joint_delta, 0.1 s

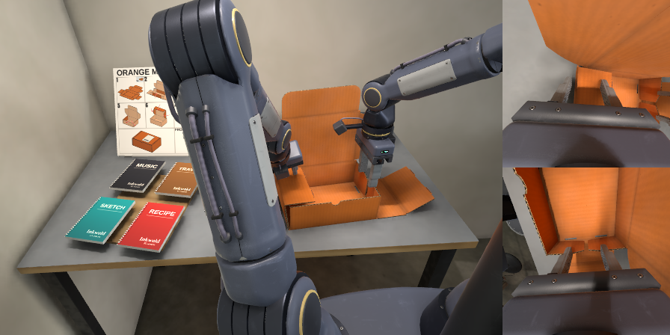R joints -18 32 -1 99 -23 56 -59, 457 -109 84, 1 0 -100, 100 0 1, 54. L joints -28 25 -17 118 -30 12 41, 494 106 90, 50 -20 -84, 0 -97 23, 55. Torso joints 440. Base. Camera -176 226 596, 82 -5 -58, -10 -99 -6

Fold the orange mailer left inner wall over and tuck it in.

R504508499504500491499501 L362559382490450511582484 T499 B500500500
